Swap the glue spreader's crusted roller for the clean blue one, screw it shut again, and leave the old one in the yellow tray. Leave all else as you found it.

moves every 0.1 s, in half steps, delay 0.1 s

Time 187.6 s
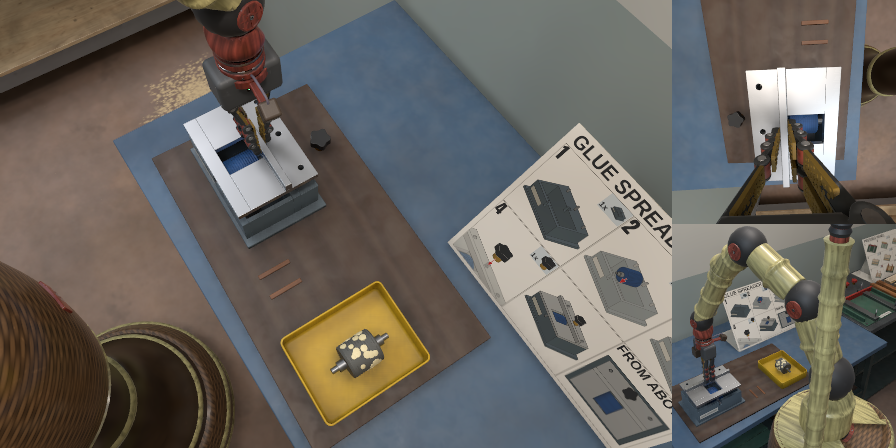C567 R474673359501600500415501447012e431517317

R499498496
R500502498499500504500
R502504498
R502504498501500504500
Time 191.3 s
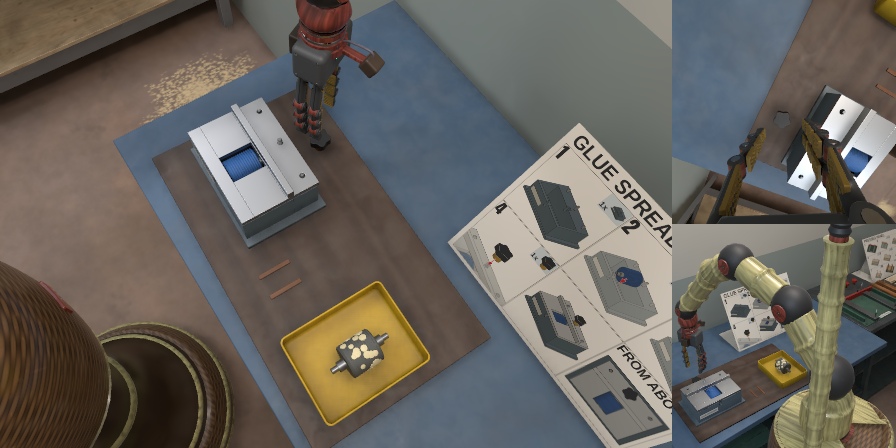C567 R500680375498600498456497410060e444534326

R500540498504484497500
R497524496504490497500
R499510496504494497500
R497504496
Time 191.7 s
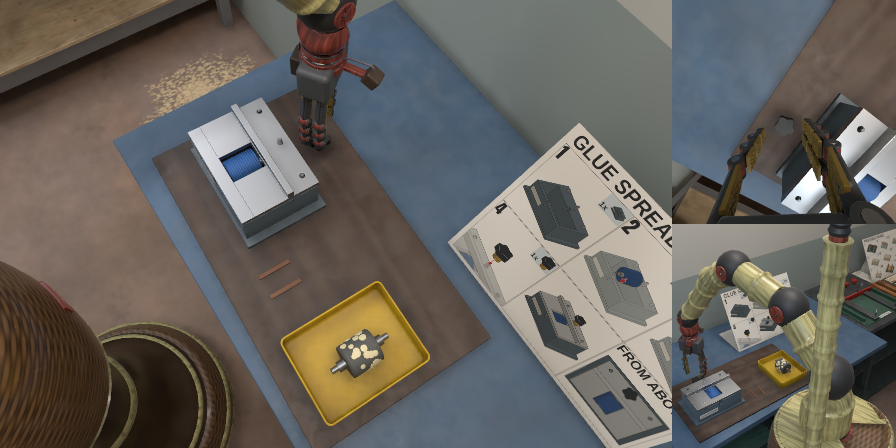C567 R500688375499600499466499406060e447540327

hold
hold
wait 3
R501498496
hold
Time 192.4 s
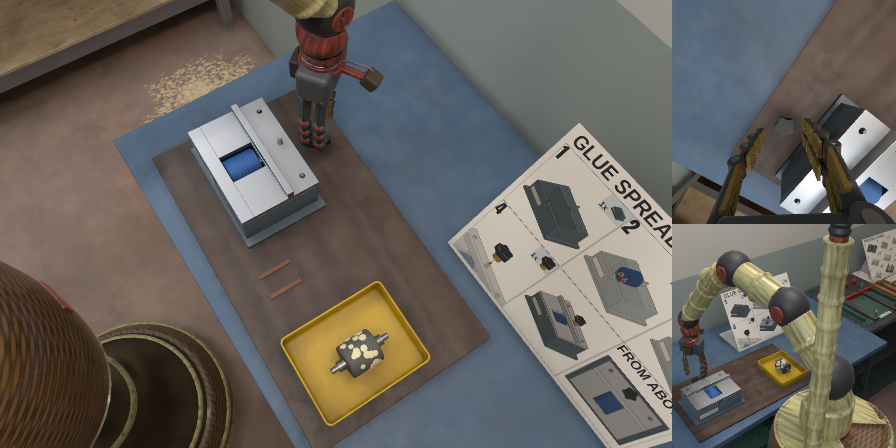C567 R500689375500600500467500406060e447541327

R499496496
hold
hold
R498514498
